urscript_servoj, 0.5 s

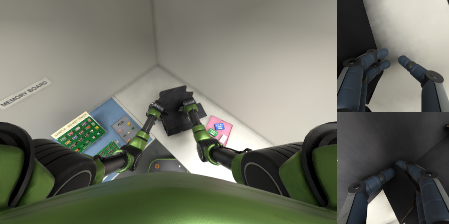R joints -10 11 70 -17 -77 -62, 569 -116 18, 27 41 -87, 12 89 45, 0, tips 0 -5 141, 12 13 148, -12 6 145. L joints -21 6 80 -28 -96 -64, 485 97 35, 8 -18 -98, -6 98 -19, 15, tips 0 19 145, 12 -17 147, -12 -11 146. Torso joints 812. Base. Head 0 63. Camera 96 -1 938, 45 0 -89, 0 -100 0
servoj([-0.1746, 0.1965, 1.2246, -0.2889, -1.3444, -1.0904]) # right
rq_move(255) # right
set_thumb([0.000, -0.005, 0.141]) # right
set_index([0.012, 0.013, 0.148]) # right
set_middle([-0.012, 0.006, 0.145]) # right
servoj([-0.3707, 0.1129, 1.3980, -0.4855, -1.6767, -1.1206]) # left
rq_move(224) # left
set_thumb([0.000, 0.019, 0.145]) # left
set_index([0.012, -0.017, 0.147]) # left
set_middle([-0.012, -0.011, 0.146]) # left
set_torso([0.812])
set_base([0.000, 0.000, 0.0000])
set_head([-0.0011, 1.0992])

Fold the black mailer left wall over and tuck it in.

servoj([-0.1836, 0.1984, 1.1882, -0.2845, -1.3234, -1.0899]) # right
set_thumb([0.000, 0.003, 0.139]) # right
set_index([0.012, -0.003, 0.141]) # right
set_middle([-0.012, -0.003, 0.142]) # right
servoj([-0.3207, 0.1030, 1.4305, -0.4283, -1.6574, -1.1707]) # left
rq_move(255) # left
set_thumb([0.000, -0.001, 0.137]) # left
set_index([0.012, 0.001, 0.140]) # left
set_middle([-0.012, 0.005, 0.140]) # left
set_base([0.000, 0.000, 0.0006])
set_head([0.0015, 1.0991])
